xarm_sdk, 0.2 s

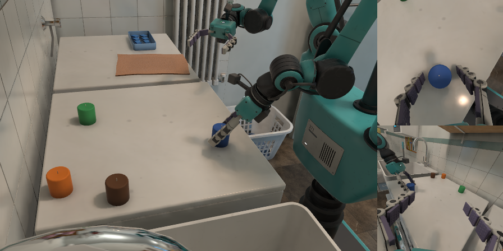R 404 -318 175, 69 68 -24, 70 -72 -1, 116. L 451 -20 35, 40 -37 -84, -68 -73 1, 82. Camera 769 659 534, -26 -80 -54, -96 28 5
right.set_servo_cartesian([404.1, -318.0, 174.6, -176.8, -76.2, 41.1])
right.set_gripper_position(850)
left.set_servo_cartesian([451.4, -20.1, 35.0, 179.6, -33.0, -42.6])
left.set_gripper_position(603)

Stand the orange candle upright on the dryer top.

right.set_servo_cartesian([403.9, -318.0, 174.7, -177.2, -76.2, 41.5])
left.set_servo_cartesian([460.9, -17.6, 81.5, 179.6, -33.1, -42.6])
